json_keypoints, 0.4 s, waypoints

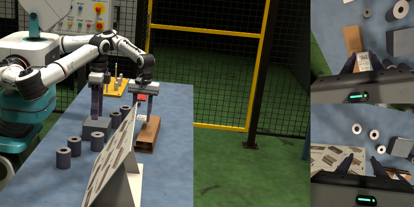R 393 -260 217, 0 0 -100, 0 100 0, 70. L 544 -10 112, -1 0 -100, -100 6 1, 50. Base. Camera 672 -1756 825, -4 94 -34, 99 7 8
{"right": {"points": [392.7, -260.0, 337.3, 393.0, -305.2, 217.3, 393.0, -214.7, 217.4]}, "left": {"points": [544.4, -10.1, 231.8, 508.8, -7.7, 112.1, 578.4, -11.6, 111.6]}, "base": [0.0, 0.0, 0.000]}

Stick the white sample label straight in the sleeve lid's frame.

{"right": {"points": [392.9, -259.9, 337.4, 393.2, -304.9, 217.4, 393.2, -214.4, 217.5]}, "left": {"points": [580.6, -13.4, 201.6, 545.5, -11.0, 81.8, 613.9, -14.9, 81.3]}, "base": [-0.3, 0.0, 0.000]}
